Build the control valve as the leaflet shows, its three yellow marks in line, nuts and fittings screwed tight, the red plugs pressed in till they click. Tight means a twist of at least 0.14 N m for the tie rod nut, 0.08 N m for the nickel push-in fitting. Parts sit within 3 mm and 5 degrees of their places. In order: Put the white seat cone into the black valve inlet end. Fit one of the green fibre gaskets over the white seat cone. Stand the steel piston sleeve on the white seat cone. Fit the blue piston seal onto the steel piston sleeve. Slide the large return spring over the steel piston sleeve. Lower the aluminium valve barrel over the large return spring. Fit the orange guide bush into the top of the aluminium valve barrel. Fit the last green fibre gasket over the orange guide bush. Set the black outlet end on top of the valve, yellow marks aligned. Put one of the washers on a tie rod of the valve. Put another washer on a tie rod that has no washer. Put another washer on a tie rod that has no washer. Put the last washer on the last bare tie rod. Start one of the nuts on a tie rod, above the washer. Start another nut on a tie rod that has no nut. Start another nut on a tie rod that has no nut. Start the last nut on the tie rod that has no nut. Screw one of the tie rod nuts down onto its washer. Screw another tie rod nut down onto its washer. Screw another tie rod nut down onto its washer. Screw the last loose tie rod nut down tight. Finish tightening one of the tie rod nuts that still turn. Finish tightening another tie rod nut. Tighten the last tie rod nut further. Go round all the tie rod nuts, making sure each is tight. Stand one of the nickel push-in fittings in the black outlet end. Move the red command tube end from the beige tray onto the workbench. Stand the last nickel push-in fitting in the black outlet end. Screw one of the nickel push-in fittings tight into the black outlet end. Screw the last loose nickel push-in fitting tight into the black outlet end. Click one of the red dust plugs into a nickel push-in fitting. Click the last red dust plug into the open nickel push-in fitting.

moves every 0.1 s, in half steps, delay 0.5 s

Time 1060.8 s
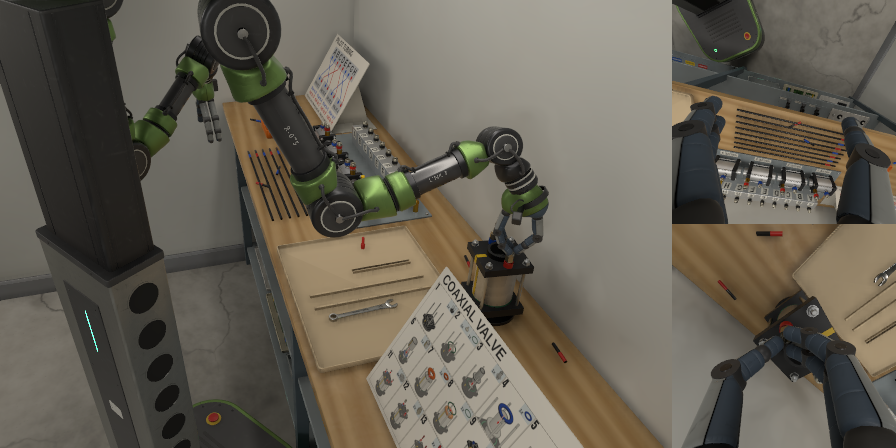C533 R596677492499600500405499531000t500491645i512508646m488509647e498642478 L409665619500600500456500590126t500575645i512426647m488426647e376650539

R494490498496572499500i500503503m500497500
R498484499496476499500t500501501i500505503m500495499
R504482499498398499500i500506502m500494498
R507484498499356497500i500500498m500500499
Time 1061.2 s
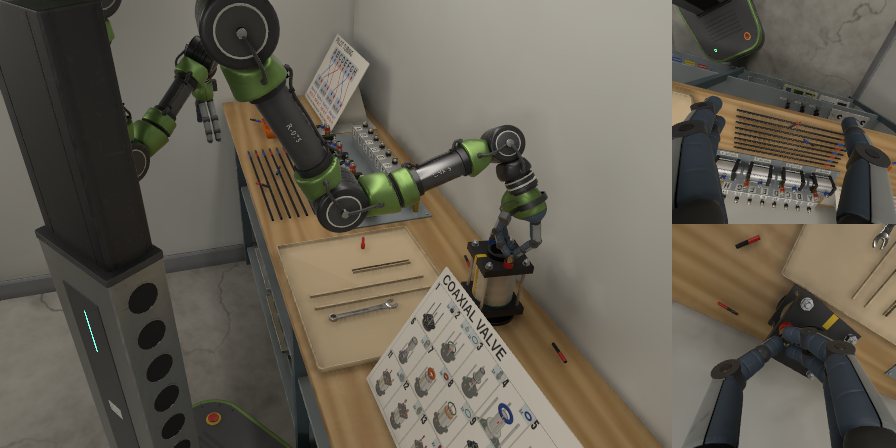C533 R595678491499600502430498572000t500491645i512507646m488509647e501641480 L409665619500600500456500590126t500575645i512426647m488426647e376650539

R504496499499342497500t500500499
R501510503499352496500
R497520501499432496500
R496520499501528496500
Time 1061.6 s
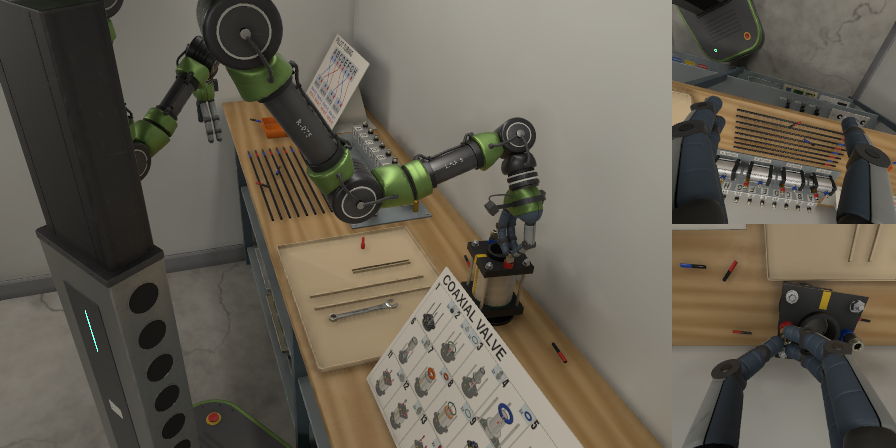C533 R595677491499600501457499590000t500491646i512509649m488507647e507638483 L410665619500600500456500590126t500575645i512426647m488426647e376650539

R496518494501606498500m500502501
R501512492500646500500m500504503
R501508492498664499500m500506504
R496502492496654499500
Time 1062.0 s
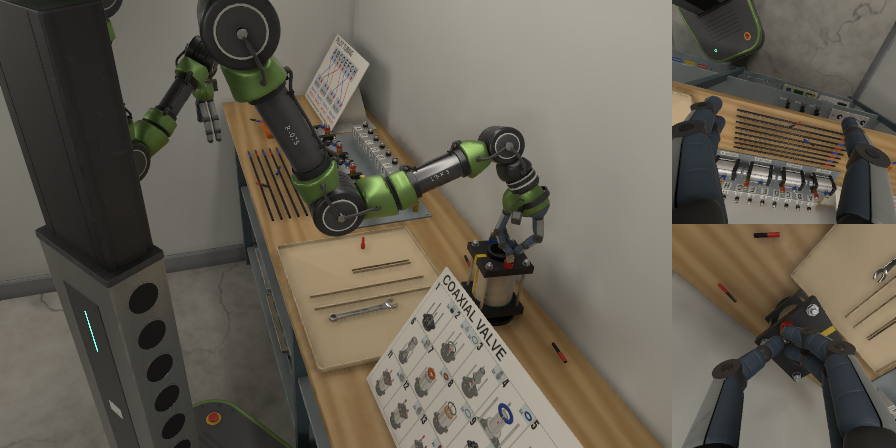C533 R596677491498600500409499541000t500491645i512508646m488507646e499642478 L409665619500600500456500590126t500575645i512426647m488426647e376650539

R496492494496572499500m500505504
R498482499496476499500t500499501i500501501m500502502
R503480499498396499500i500501502m500499500
R507482498500356500500i500500502m500495498
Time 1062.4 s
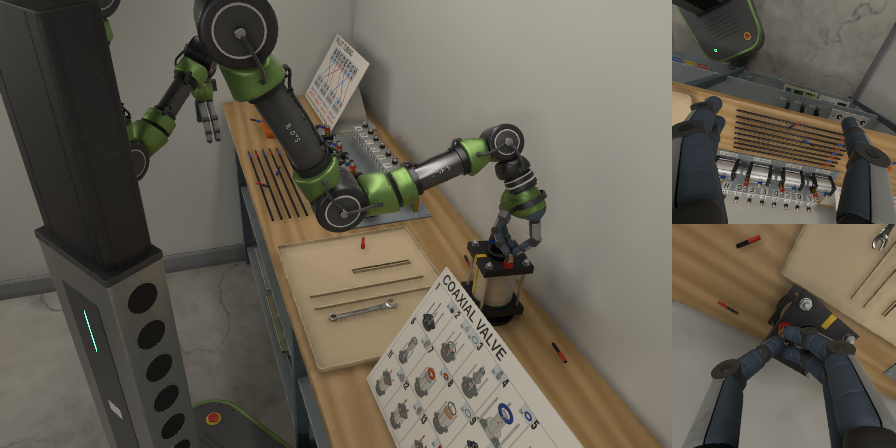C533 R595677491500600502430499571000t500491645i512508646m488505644e501641480 L409665619500600500456500590126t500575645i512426647m488426647e376650539

R504496499501340498500i500498501
R503512503499352497500i500498499m500498498
R499520504499434496500t500501499m500500499
R496520501499530496500i500500499
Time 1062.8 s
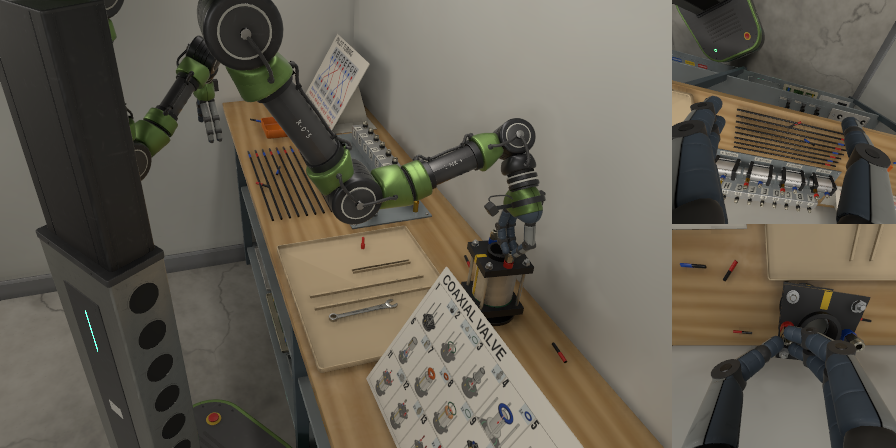C533 R595677491500600501457499590003t500491646i512509647m488512649e507638483 L410665619500600500456500590126t500575645i512426647m488426647e376650539

R496518494501606498500m500502501
R501512492500646500500m500504503
R501508492498662499500m500506504
R496502494496654499500
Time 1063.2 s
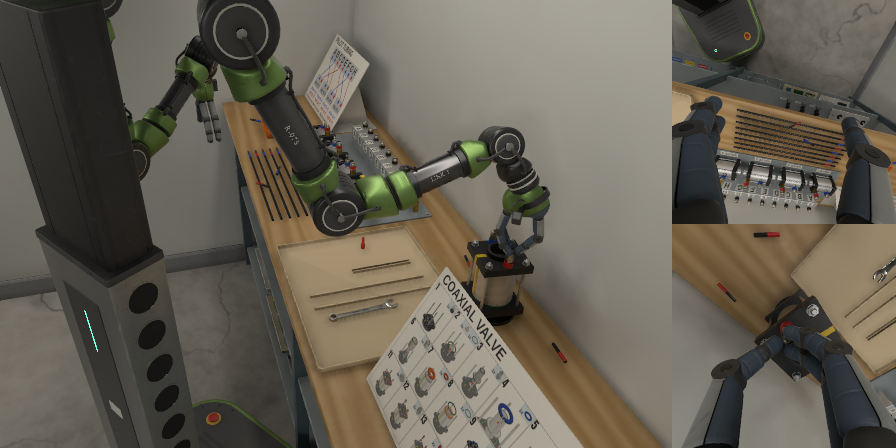C533 R596677491498600501409498540000t500490646i512508648m488507647e499642478 L409665619500600500456500590126t500575645i512426647m488426647e376650539

R497496497496574499500
R499490497496478499500m500505504
R505488498497398501500m500505504
R508484496500356500500i500500499m500500501
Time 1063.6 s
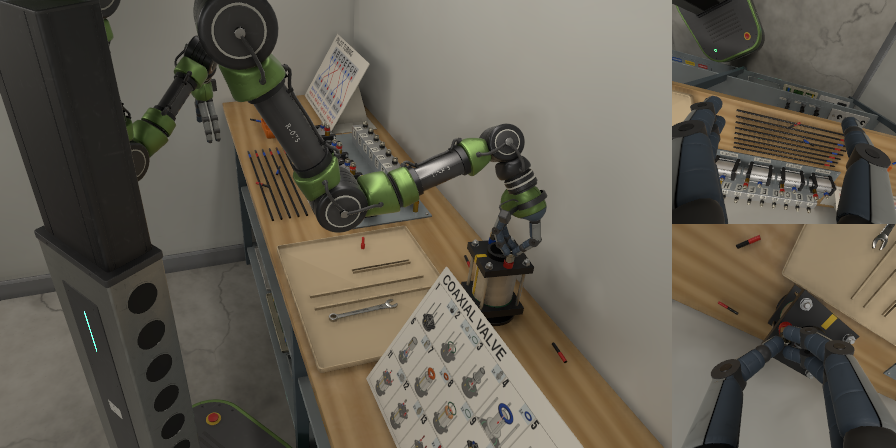C533 R595677491500600502430499571000t500491645i512508647m488505644e501641480 L409665619500600500456500590126t500575645i512426647m488426647e376650539

R504494499501340498500i500498498m500498499
R501510503499352496500i500496497m500497497
R497520503499432496500i500499499m500498498
R494520500499528497500i500500501m500499499
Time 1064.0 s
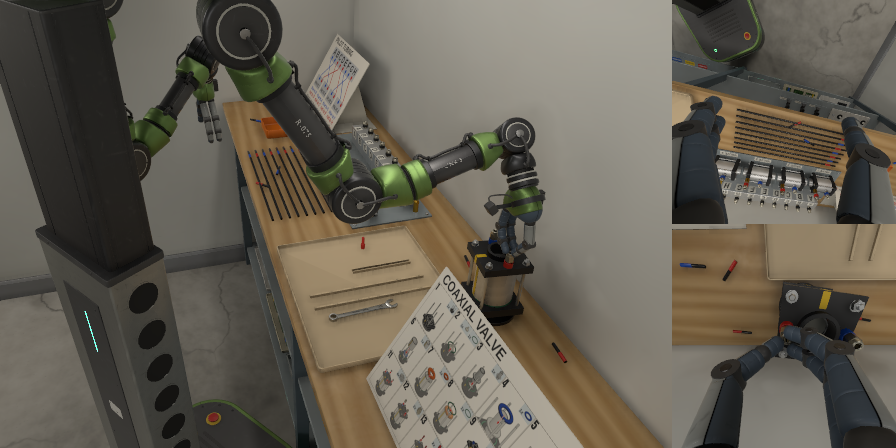C533 R595677491500600501457499590002t500491645i512509647m488511648e507638483 L410665619500600500456500590126t500575645i512426647m488426647e376650539

R496516494500606500500m500499500
R499510491500646500500i500504504m500499500
R499504491498664499500i500508505
R494498494496654499500t500500501i500512505m500497500
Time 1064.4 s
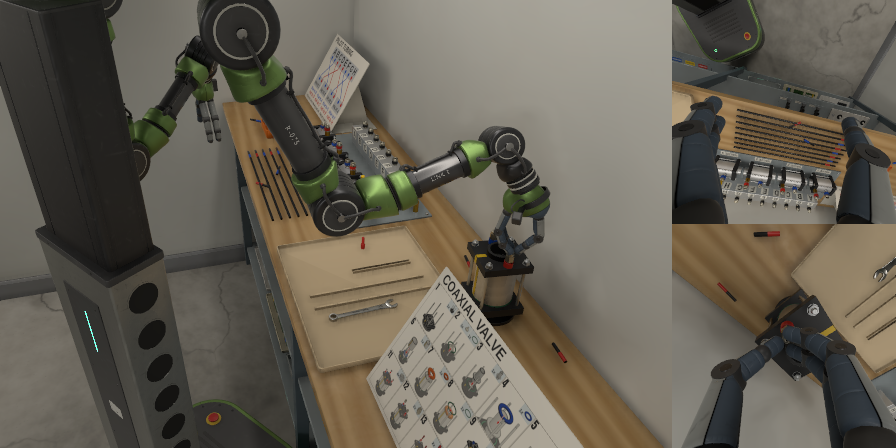C533 R596677491499600501406499533000t500491645i512507645m488509647e499642478 L409665619500600500456500590126t500575645i512426647m488426647e376650539

R494490498496574499500i500516506m500496500
R497484501496476499500i500519506m500494499
R502482501498396499500i500520506m500492498
R506482502500356500500i500503500m500497498
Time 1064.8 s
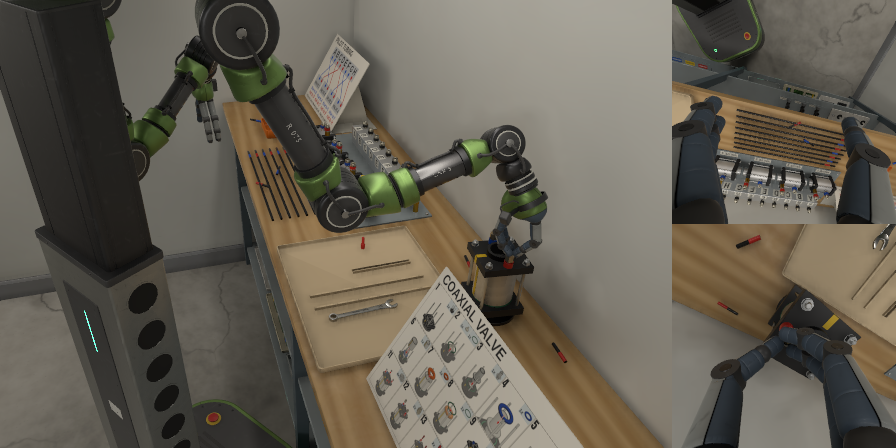C533 R595678491499600501430498571000t500491645i512504645m488509647e501641480 L409665619500600500456500590126t500575645i512426647m488426647e376650539

R503492503501340498500i500503499m500496496
R500502506499352496500i500503497m500496496
R494508504499432496500i500504498m500494496
R494512500499528496500i500505499m500491495
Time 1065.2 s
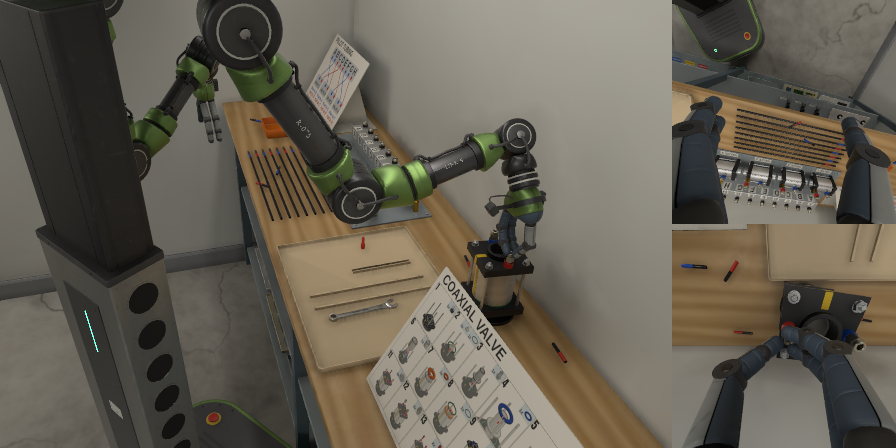C533 R595677490500600500457499590000t500491646i512507647m488510648e507638482 L410665619500600500456500590126t500575645i512426647m488426647e376650539

R495508496501606498500i500506502m500490496
R501502492500646500500
R498498493498662499500t500501499i500502504m500498503
R493496496496652499500t500501498i500500503m500495502
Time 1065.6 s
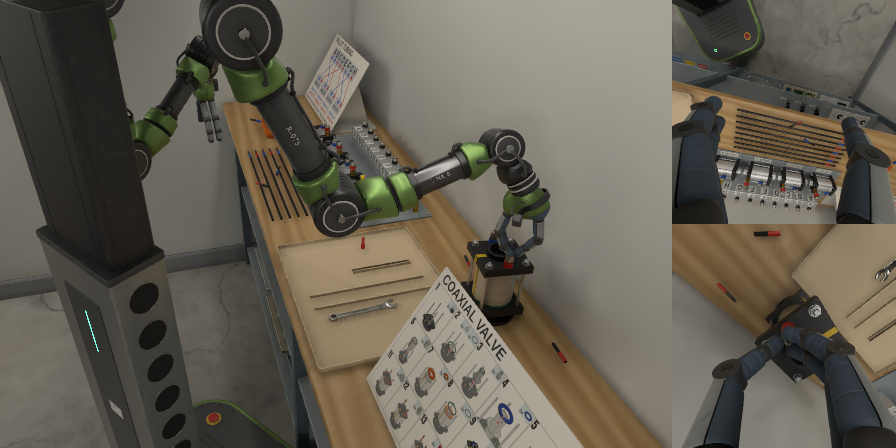C533 R596678491499600500406499533001t500491646i512507645m488511647e499642478 L410665619500600500456500590126t500575645i512426647m488426647e376650539

R494490500496572499500t500502497i500500503m500492501
R497484501498476499500t500500499i500504504
R504482499498398499500t500500501i500509504m500493498
R508482496500356500500i500513504m500494496
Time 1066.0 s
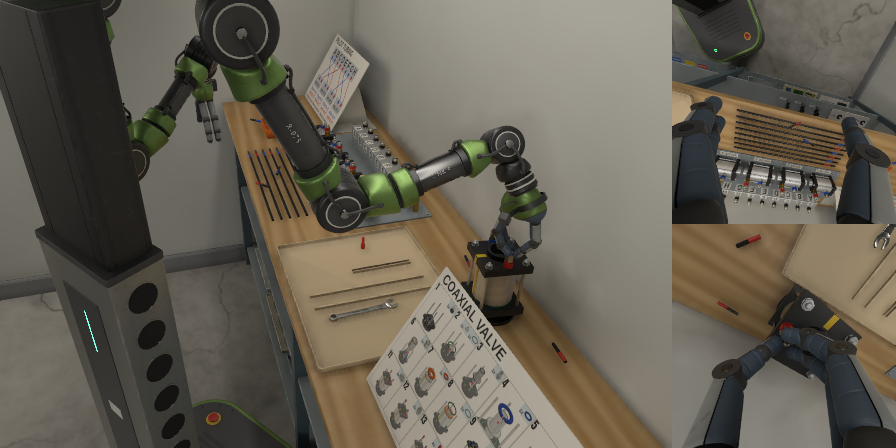C533 R595678491500600502423499564000t500490646i512505643m488509645e501641480 L409665619500600500456500590126t500575645i512426647m488426647e376650539

R506492500499340497500
R502502505499352496500
R494510504499432496500
R491516501499528497500
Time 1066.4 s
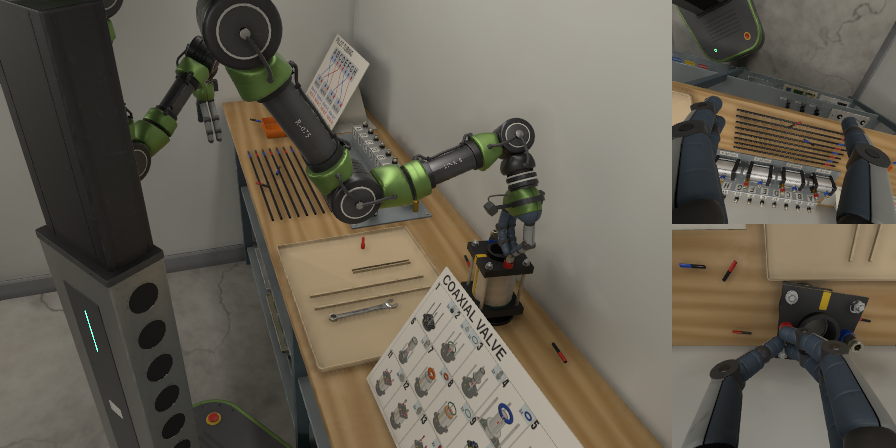C533 R595677491500600501457499590000t500492644i512504647m488507649e507638483 L410665619500600500456500590126t500575645i512426647m488426647e376650539

R496512494500606500500
R501508492500646500500
R496506492500664500500
R491502497496654499500
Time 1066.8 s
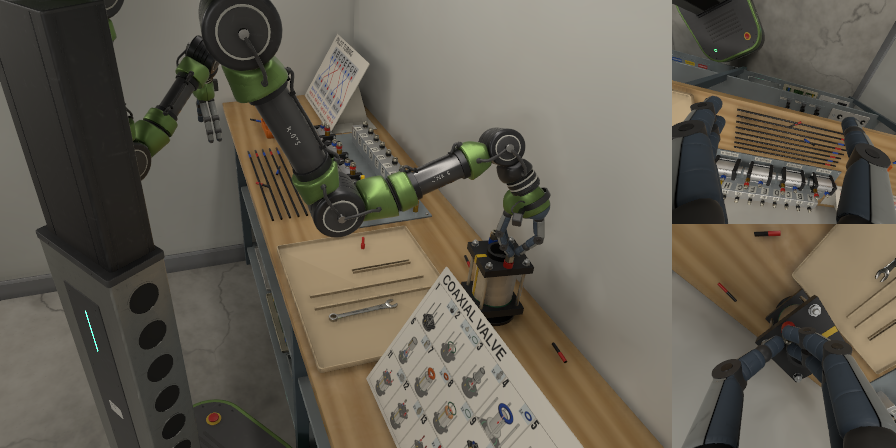C533 R596677491499600500406499533000t500491645i512507647m488510649e499642478 L410665619500600500456500590126t500575645i512426647m488426647e376650539

R495492496496572499500t500499500i500506501m500499498
R501484496496476499500i500509502
R502484501498396499500i500513502m500498497
R499484504501366498500i500514503m500496497
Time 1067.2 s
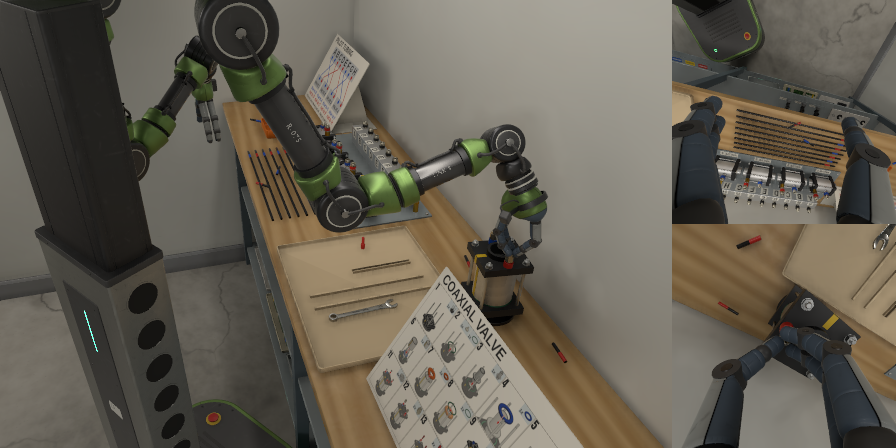C533 R595678491499600501423499564000t500491645i512504646m488508647e501641480 L409665619500600500456500590126t500575645i512426647m488426647e376650539

R496486505499390497500i500514503m500493496
R494486504i500513504m500489496
R496486505499470496500
Ri500497501m500494499
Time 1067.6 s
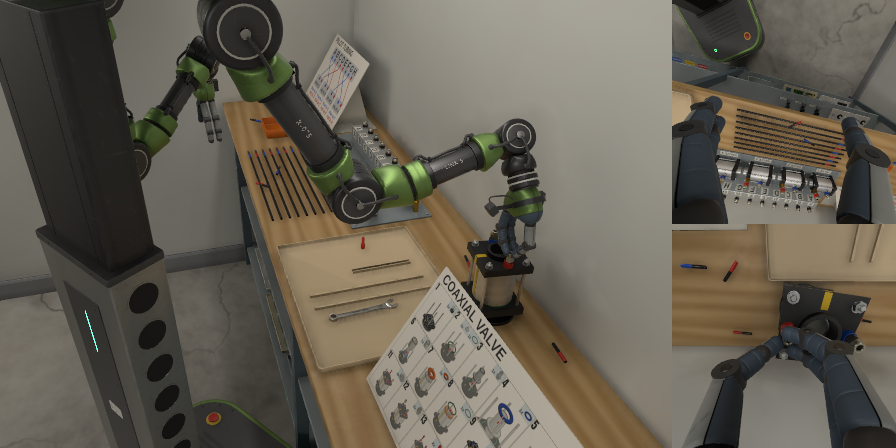C533 R595678490499600500457499590001t500491645i512507646m488511647e507638483 L410665619500600500456500590126t500575645i512426647m488426647e376650539

R497488503i500494500m500490497
Ri500493500m500487495
Ri500494499m500485493
Ri500498499m500486493
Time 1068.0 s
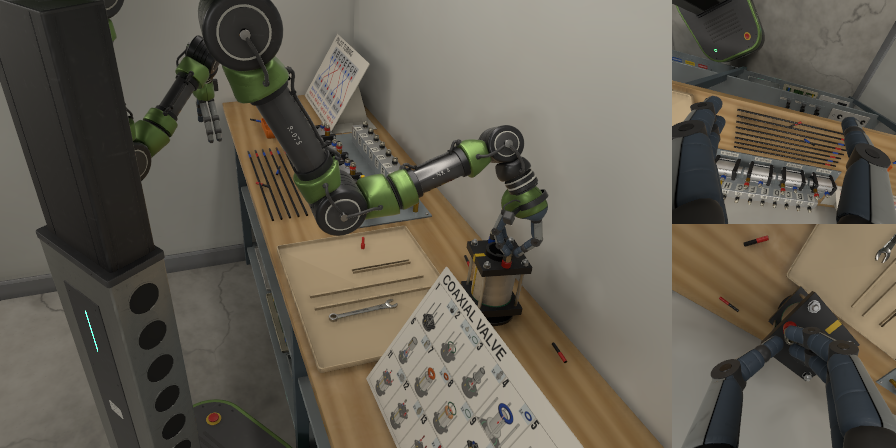C533 R595677491499600500418500557004t500491645i512510646m488513647e500642479 L410665619500600500456500590126t500575645i512426647m488426647e376650539

Ri500502498m500488494
Ri500509499m500490494
Ri500509499m500491494
Ri500510499m500493495
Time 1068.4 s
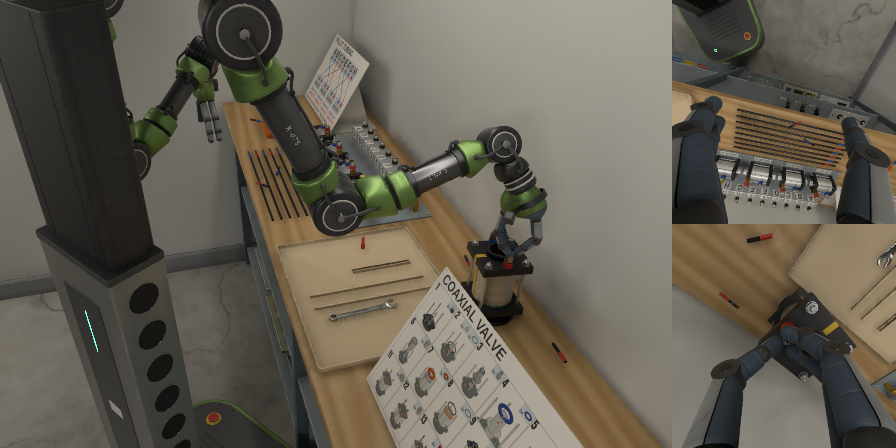C533 R595677491501600499415501552000t500491645i512505647m488509648e498642479 L410665619500600500456500590126t500575645i512426647m488426647e376650539

Ri500511501
Ri500508503m500495497
Ri500498502m500503502
Ri500494501m500505503
Ri500493499m500505503
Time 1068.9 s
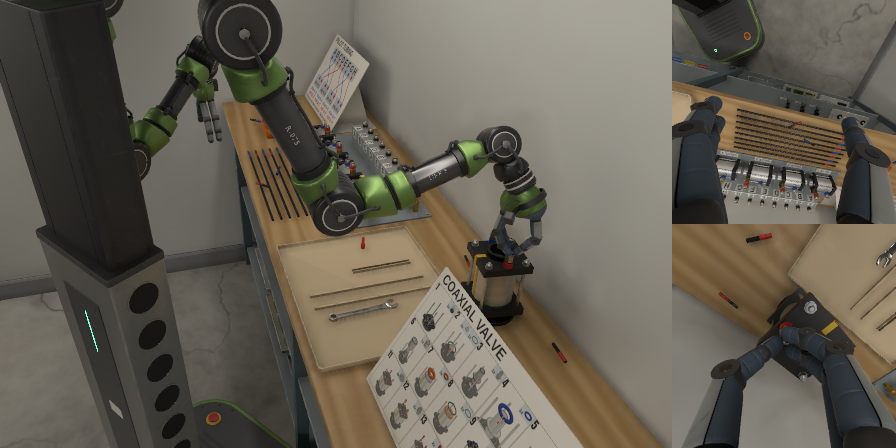C533 R595677491500600500415500552000t500491645i512505645m488508647e498642479 L410665619500600500456500590126t500575645i512426647m488426647e376650539

Ri500495499m500504502
Rm500502501
hold
hold
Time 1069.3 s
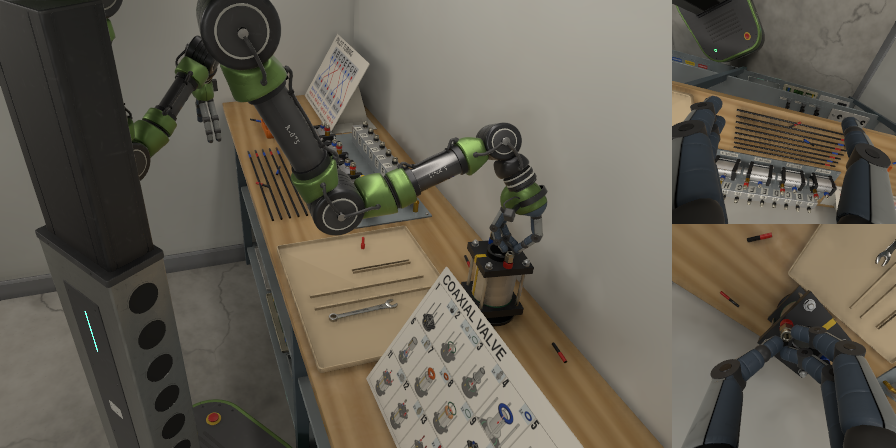C533 R595676492501600500415501552002t500490645i512516647m488502643e499642479 L409665619500600500456500590126t500575645i512426647m488426647e376650539

hold
R496490494500496500500
R493480489500490500500
R488470479502476501500
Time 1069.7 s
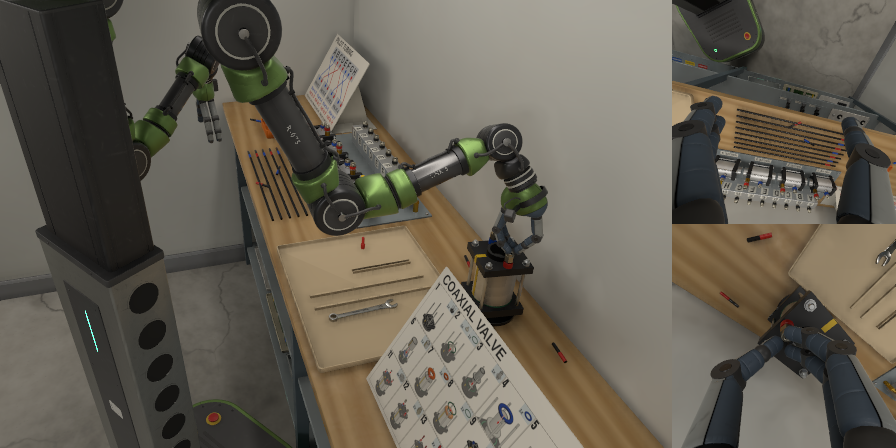C533 R595676491501600500415501553000t500490645i512508646m488508646e499642479 L409665619500600500456500590126t500575645i512426647m488426647e376650539

R483466469501464503500
R480478459501452503500
R478494454500446500500
R480508459500450500500
R483516469500462500500
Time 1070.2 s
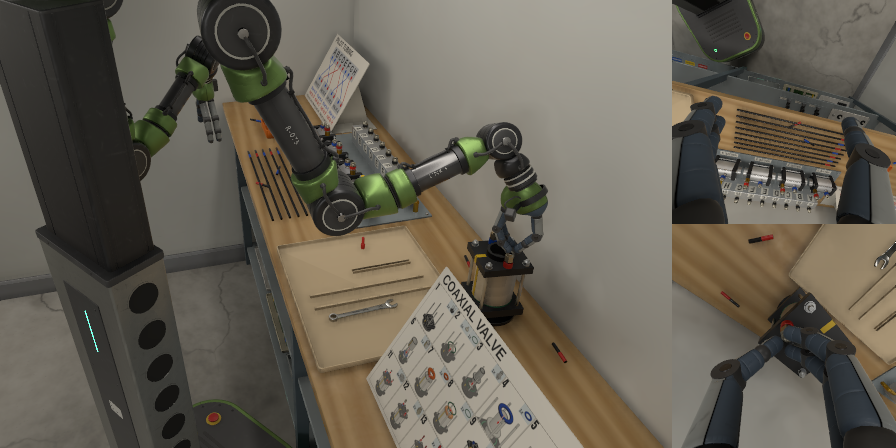C533 R595675491501600500414501550000t500490645i512508646m488508646e499642479 L409665619500600500456500590126t500575645i512426647m488426647e376650539

R489514482500476500500
hold
hold
hold
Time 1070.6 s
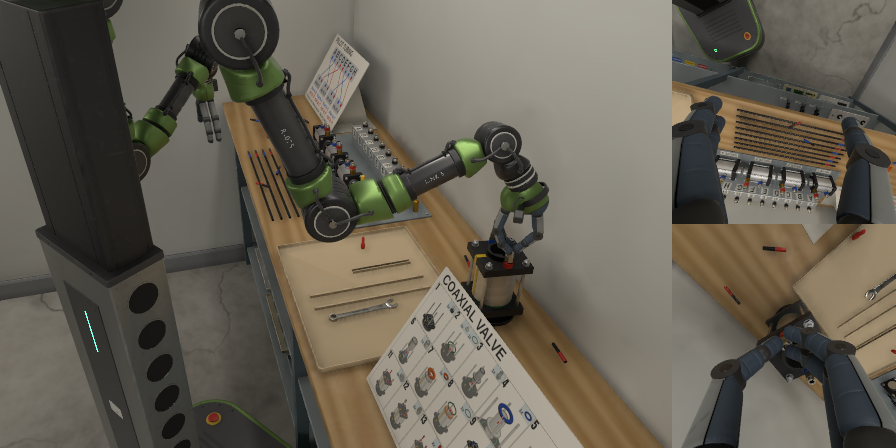C533 R592672485499600500404499528000t500490645i512508646m488508646e496644476 L409665619500600500456500590126t500575645i512426647m488426647e376650539

hold
hold
hold
hold
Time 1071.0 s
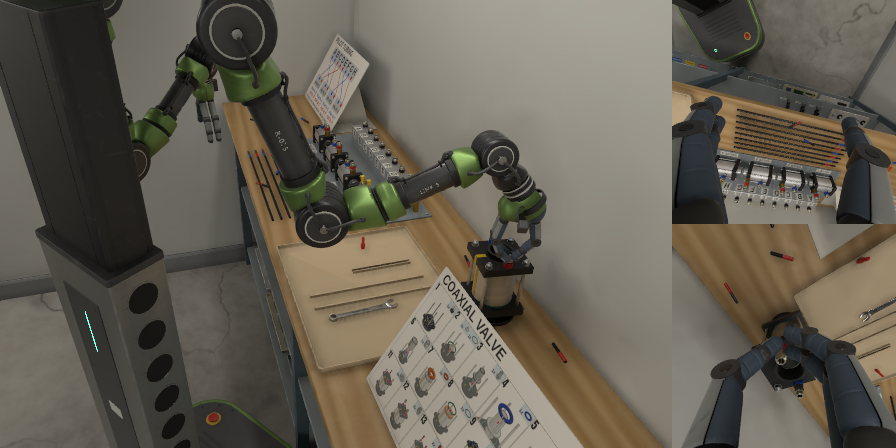C533 R591674482499600500401499515000t500490645i512508646m488508646e492645473 L409665619500600500456500590126t500575645i512426647m488426647e376650539

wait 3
R515502537
R529506569501500498500
R530506572
hold
R508504520
R501506504
R498512499
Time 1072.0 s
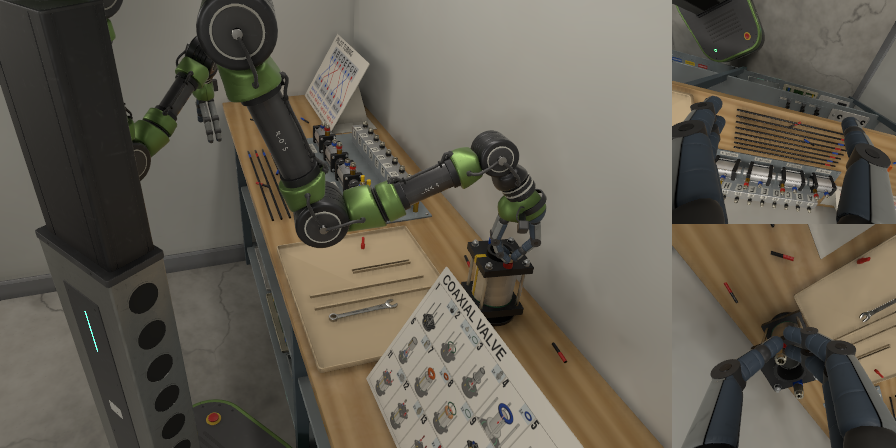C533 R591674483499600500401499514000t500490645i512508646m488508646e493645473 L409665619500600500456500590126t500575645i512426647m488426647e376650539

R497518497500508500500
R499520496500548500500
R502516494500596500500
R503516492500636500500i500501501m500501501
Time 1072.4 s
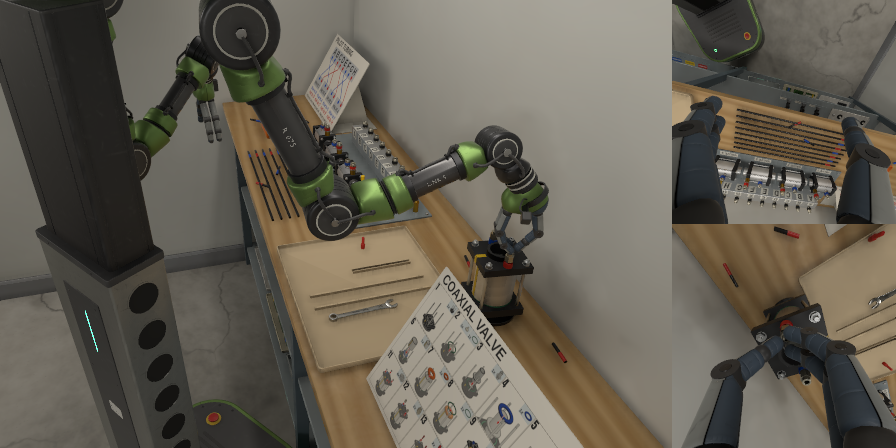C533 R595676492500600500401500514000t500490645i512508646m488508646e497643477 L410665619500600500456500590126t500575645i512426647m488426647e376650539

R503512491498658499500i500502503m500502503
R499510491498666499500i500504504
R496506494496652499500i500505504
R497500497496570499500i500507503m500503503
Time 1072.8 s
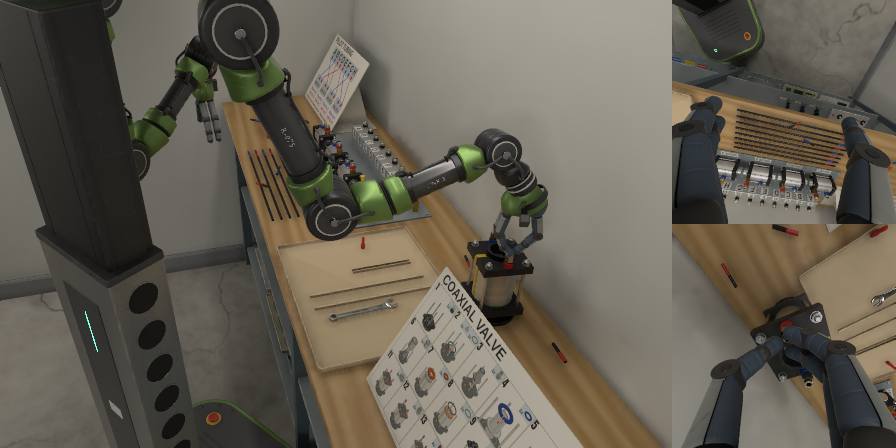C533 R595677492500600501402500520000t500490645i512508646m488508646e497643477 L409665619500600500456500590126t500575645i512426647m488426647e376650539

R498494499496474499500i500509503
R504490499498396499500
R509490499500356500500i500500498m500501499
R506498500498340499500
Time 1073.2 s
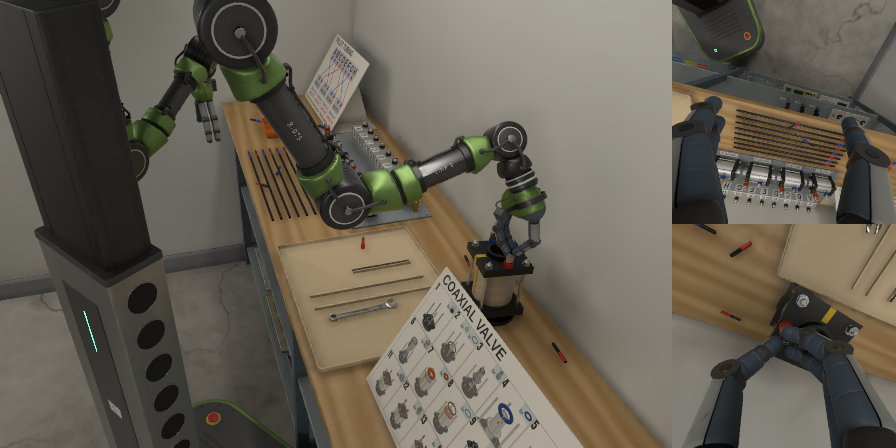C533 R595677491500600502441498581000t500490645i512506647m488507646e504639481 L409665619500600500456500590126t500575645i512426647m488426647e376650539

R501510503499352497500i500495497m500499498
R496518501499432496500
R494520498499528496500
R496518492501606498500i500498501
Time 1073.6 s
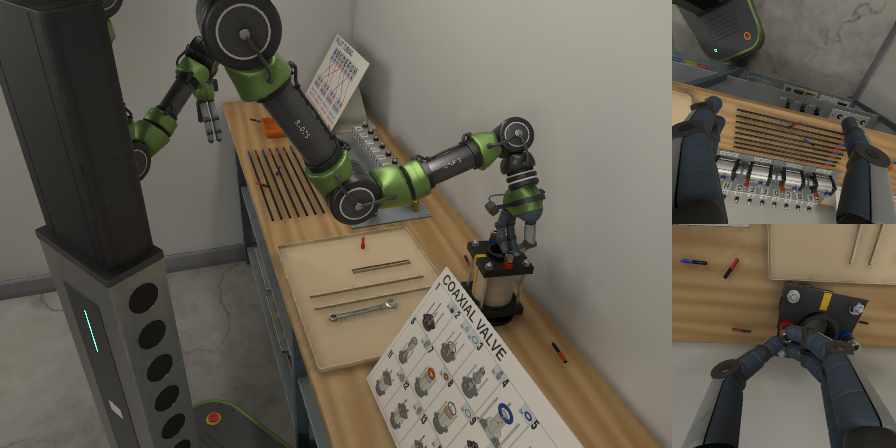C533 R595677491500600501452499588003t500490645i512512649m488509648e505639482 L410665619500600500456500590126t500575645i512426647m488426647e376650539

R501512490500646500500i500499503
R501508490498662499500i500499503
R496504492496652499500t500501500i500502503
R496496494496570499500i500507505
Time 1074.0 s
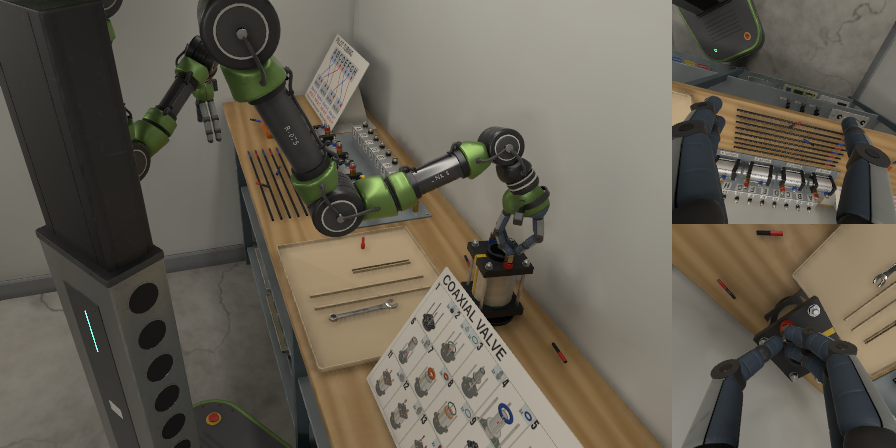C533 R596677492499600500405499532001t500490645i512509646m488508646e498642478 L409665619500600500456500590126t500575645i512426647m488426647e376650539

R497490497498476499500i500513506
R503484499500396500500i500519507
R505486498500356500500i500520506
R506498502501340498500i500518504
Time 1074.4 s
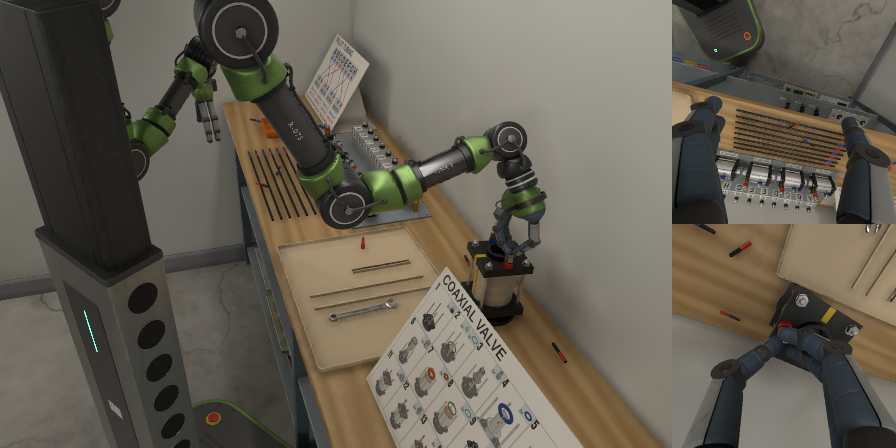C533 R595677491499600502441498581000t500490646i512502644m488508646e504639481 L409666620500600500456500590126t500575645i512426647m488426647e376650539

R502512505499350496500i500507500
R499520504499432496500i500493497
R494520500499528496500i500488497
R496510494501606498500i500489497
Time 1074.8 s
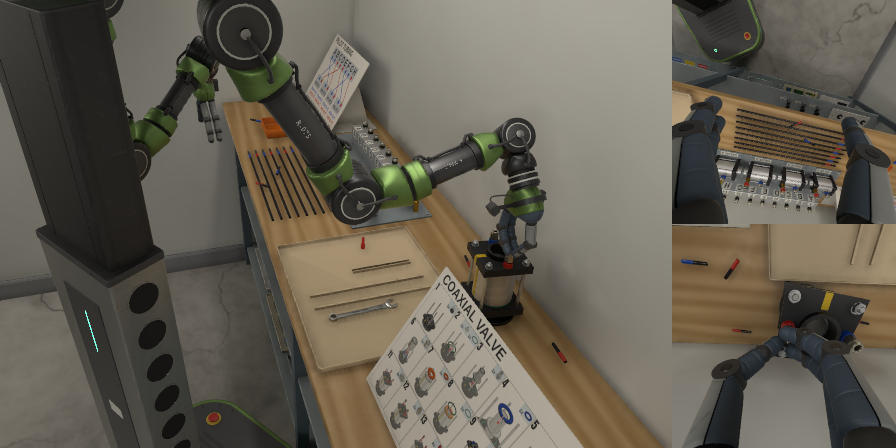C533 R595677490499600501453499588000t500491646i512505647m488508646e506638482 L410665619500600500456500590126t500575645i512426647m488426647e376650539

R499504491501646498500i500491498m500500501
R497498490499662497500i500489496m500501502
R494494494496652499500i500486494
R495488496496572499500t500502499i500483493m500501503
